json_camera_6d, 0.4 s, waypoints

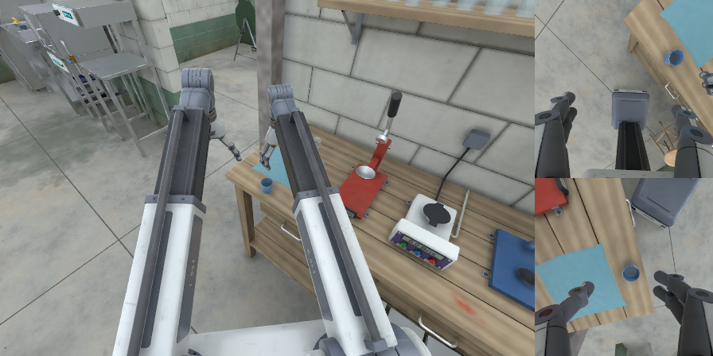R 37 -69 826, 0 69 73, -81 43 -41, 82, tips 0 -50 146, 12 49 147, -12 49 147. L -168 -62 719, 0 69 72, 100 -7 7, 126, tips 0 75 145, 12 -74 147, -12 -74 147. Camera 748, 0 -69 -72
{"right": {"position": [0.037, -0.069, 0.826], "rotation": [0.591, 0.585, -0.555, -0.807, 0.430, -0.405], "gripper": 0.082, "thumb": [0.000, -0.050, 0.146], "index": [0.012, 0.049, 0.147], "middle": [-0.012, 0.049, 0.147]}, "left": {"position": [-0.168, -0.062, 0.719], "rotation": [-0.098, -0.720, 0.687, 0.995, -0.068, 0.070], "gripper": 0.126, "thumb": [0.000, 0.075, 0.145], "index": [0.012, -0.074, 0.147], "middle": [-0.012, -0.074, 0.147]}}

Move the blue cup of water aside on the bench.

{"right": {"position": [0.001, -0.077, 0.847], "rotation": [0.651, 0.551, -0.522, -0.759, 0.465, -0.456], "gripper": 0.082, "thumb": [0.000, -0.050, 0.146], "index": [0.012, 0.049, 0.147], "middle": [-0.012, 0.049, 0.147]}, "left": {"position": [-0.168, -0.062, 0.719], "rotation": [-0.098, -0.721, 0.686, 0.995, -0.069, 0.070], "gripper": 0.126, "thumb": [0.000, 0.075, 0.145], "index": [0.012, -0.074, 0.147], "middle": [-0.012, -0.074, 0.147]}}
